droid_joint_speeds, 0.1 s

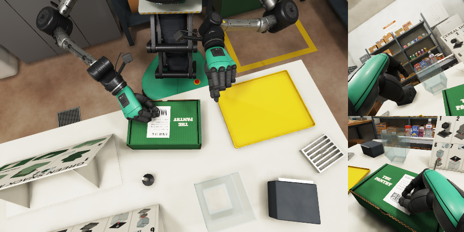R joints 69 44 -61 103 68 -44 49, 571 -15 957, -4 62 -78, 96 23 14, 0, tips 17 38 124, 16 57 126, 6 43 75, -10 40 66, -21 39 60. L joints 45 49 -41 135 -15 -77 71, 555 174 1062, 78 6 -62, -61 -17 -77, 13, tips 15 -27 124, 16 -67 125, 6 -43 74, -10 -40 66, -21 -39 59. Torso joints 218. Base. Camera 820 112 1635, -33 -9 -94, -5 100 -8

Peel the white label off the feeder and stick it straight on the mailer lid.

[0.00, 0.00, 0.00, 0.00, 0.00, 0.00, 0.00, 0.97, -0.016, -0.015, 0.002, 0.000, 0.000, 0.000, 0.000, 0.000, 0.000, 0.000, 0.000, 0.000, 0.000, 0.000, 0.000, -0.01, 0.00, 0.00, -0.03, -0.01, 0.04, 0.02, 0.86, 0.000, 0.000, 0.000, 0.000, 0.000, 0.000, 0.000, 0.000, 0.000, 0.000, 0.000, 0.000, 0.000, 0.000, 0.000, 0.000, 0.000, 0.000, 0.00]
